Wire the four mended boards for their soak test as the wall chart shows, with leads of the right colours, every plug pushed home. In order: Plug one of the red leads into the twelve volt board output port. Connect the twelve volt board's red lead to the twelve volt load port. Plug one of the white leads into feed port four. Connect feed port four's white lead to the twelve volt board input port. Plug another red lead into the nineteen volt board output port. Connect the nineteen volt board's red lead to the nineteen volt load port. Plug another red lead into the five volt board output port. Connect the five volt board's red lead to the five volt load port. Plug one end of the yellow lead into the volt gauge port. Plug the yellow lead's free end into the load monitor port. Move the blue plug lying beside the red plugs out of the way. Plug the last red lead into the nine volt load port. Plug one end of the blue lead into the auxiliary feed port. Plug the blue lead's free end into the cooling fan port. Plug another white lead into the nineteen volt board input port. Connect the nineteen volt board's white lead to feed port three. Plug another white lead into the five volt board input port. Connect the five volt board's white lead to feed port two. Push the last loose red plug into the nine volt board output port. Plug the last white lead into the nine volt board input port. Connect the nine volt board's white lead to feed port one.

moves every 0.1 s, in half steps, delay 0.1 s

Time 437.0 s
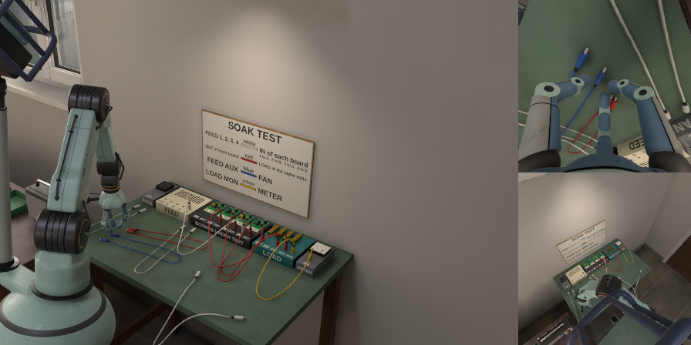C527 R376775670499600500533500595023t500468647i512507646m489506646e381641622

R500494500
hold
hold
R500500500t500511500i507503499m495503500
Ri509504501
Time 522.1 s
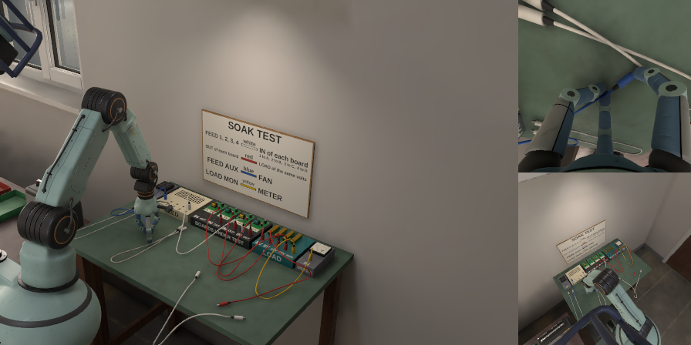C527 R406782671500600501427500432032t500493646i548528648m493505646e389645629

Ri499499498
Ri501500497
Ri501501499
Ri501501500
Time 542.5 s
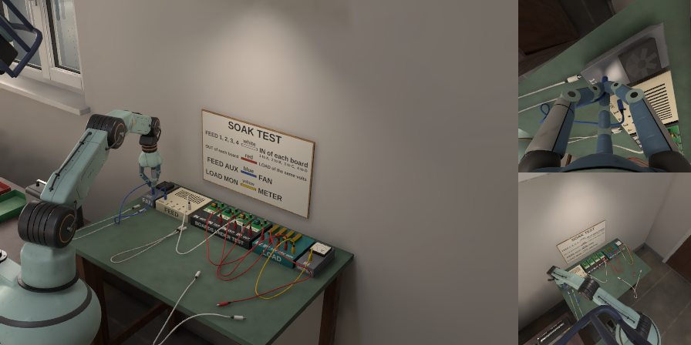C527 R399765733501600500600499492000t500493647i507502648m491505649e382675652

Rt500501499i504507500
Ri498501498m506496495
Ri497497498m504497497
Rt500490500i507502499m493503499
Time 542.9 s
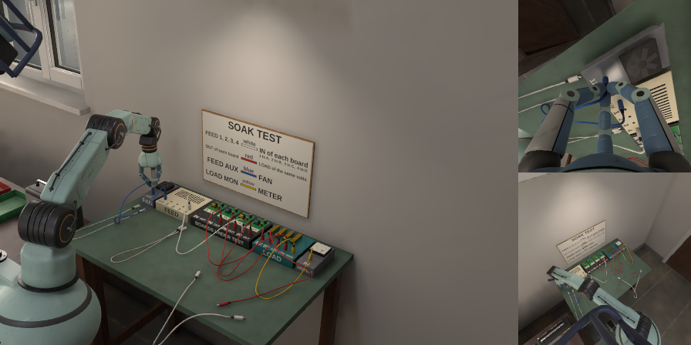C527 R399765733500600500600499492002t500493646i508506646m492506647e382675652

Ri507503500
Rt500488500i508504500m493504500
Rt500493501i510505502
Ri510506502
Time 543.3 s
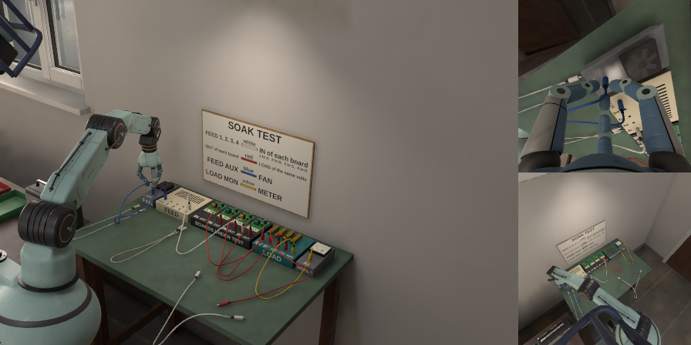C527 R399765733500600500600500492020t500482646i515509646m485509646e382675652

Ri511506502
Ri510506501
Ri510506500
Ri510506500
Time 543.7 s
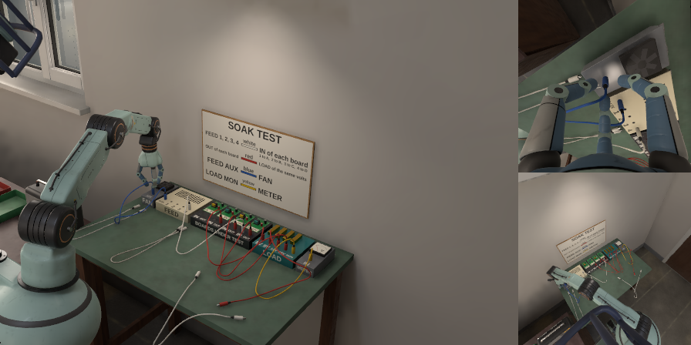C527 R399765733500600500600500492032t500479647i528516648m484510646e382675652

Ri510506500
Ri511506499
Ri510506499
Ri508505499
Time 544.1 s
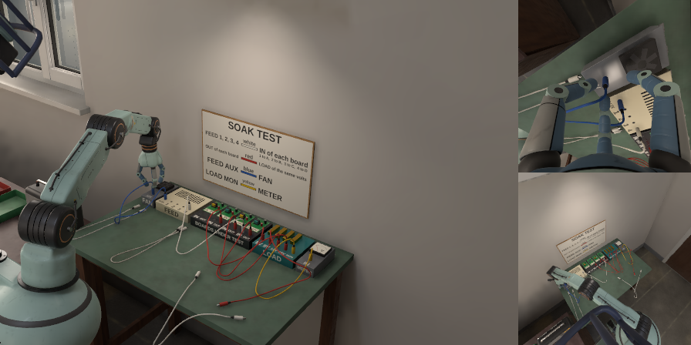C527 R399765733500600500600500492042t500479647i540523648m484510646e382675652

R503496501
R508478509501502502500
R514454518
R515436520500502500500
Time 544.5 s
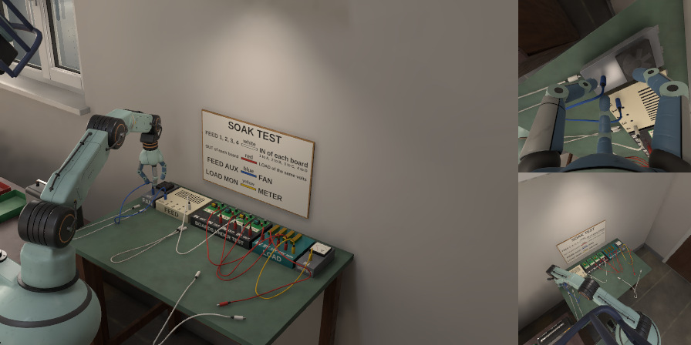C527 R400761734500600500600500491046t500479647i546527647m484510646e382676652

R512426517
R501422502
R489426485
R483440475
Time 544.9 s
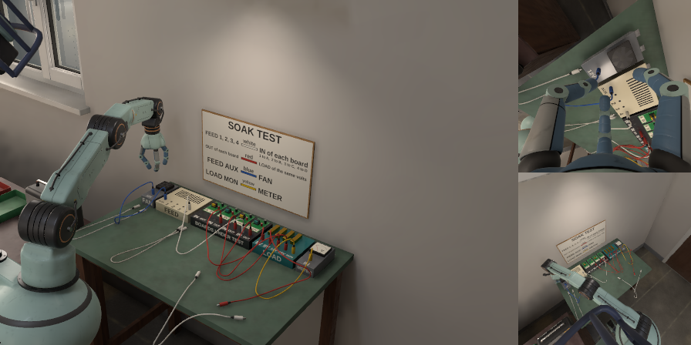C527 R401745736500600500600500490047t500479647i546527647m484510646e382676652

R482456473500498500500
R488478481
hold
hold
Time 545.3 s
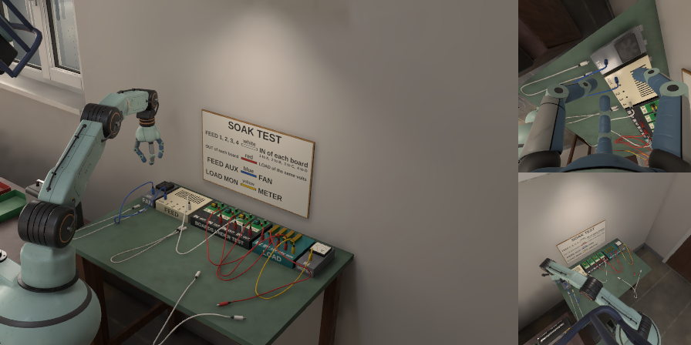C527 R398737731500600501600500491047t500479647i546527647m484510646e380664647

hold
Ri510505500
Ri508504500
Ri507504500
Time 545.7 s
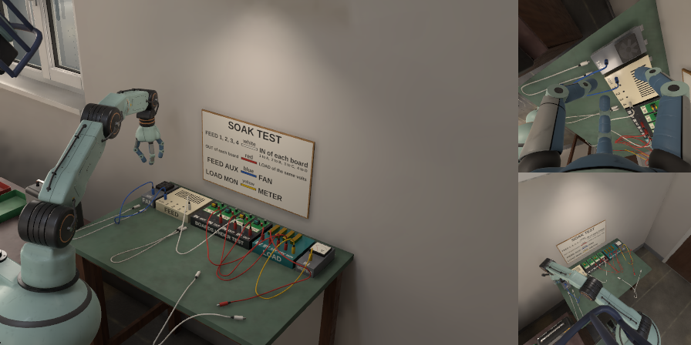C527 R398738731500600500600500491050t500479647i551530647m484510646e380664647

Ri505503500
Ri505503501
Ri505503501
Ri505503500
